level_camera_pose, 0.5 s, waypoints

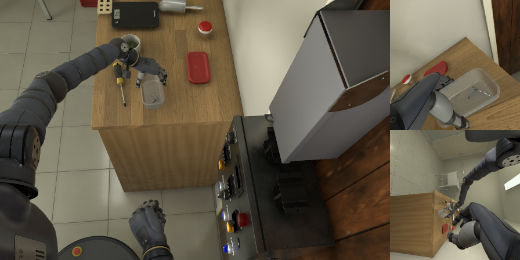R -39 832 194, 32 72 62, -78 -17 61, 8, tips 15 30 124, 15 64 125, 6 44 74, -10 40 66, -22 39 60. L -99 1085 771, 1 100 -7, -98 0 -18, 88, tips 16 6 124, 21 -103 125, 4 -91 126, -13 -92 122, -27 -92 108. Camera 2036, 6 88 46, 100 -7 0
R490708298532572562422483561008t500500500i500500500m500500500r500500500l500500500 L475771443501600493402500482088t500500500i500500500m500500500r500500500l500500500

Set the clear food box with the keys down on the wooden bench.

L475772443501600493402500483075l500498500
